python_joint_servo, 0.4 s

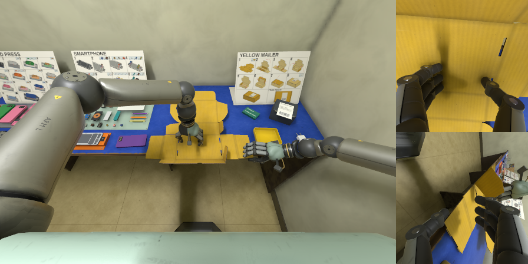R joints 70 74 -108 101 -19 33 45, 466 -243 28, 16 82 -55, 15 53 83, 50, tips 0 -35 145, 23 33 146, 0 33 147, -23 33 147. L joints 89 13 -109 82 -68 -1 70, 558 38 21, 6 -2 -100, 0 100 -2, 74, tips 0 47 145, 23 -45 146, 0 -45 147, -23 -45 147. Torso joints 724. Base. Head 0 52. Camera 128 -3 644, 61 0 -79, 0 -100 0
right.servo_j([1.230, 1.283, -1.892, 1.762, -0.328, 0.580, 0.793])
right.gripper.move(0.050)
right.move_thumb(0.000, -0.035, 0.145)
right.move_index(0.023, 0.033, 0.146)
right.move_middle(0.000, 0.033, 0.147)
right.move_ring(-0.023, 0.033, 0.147)
left.servo_j([1.552, 0.225, -1.899, 1.431, -1.195, -0.022, 1.215])
left.gripper.move(0.074)
left.move_thumb(0.000, 0.047, 0.145)
left.move_index(0.023, -0.045, 0.146)
left.move_middle(0.000, -0.045, 0.147)
left.move_ring(-0.023, -0.045, 0.147)
torso.move(0.724)
base.move(0.000, 0.000, 0.000)
head.move(0.001, 0.907)

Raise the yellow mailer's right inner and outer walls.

right.servo_j([1.311, 1.302, -1.825, 1.815, -0.432, 0.567, 0.857])
left.servo_j([1.539, 0.224, -1.909, 1.430, -1.180, -0.037, 1.212])
left.gripper.move(0.078)
left.move_thumb(0.000, 0.050, 0.145)
left.move_index(0.023, -0.052, 0.148)
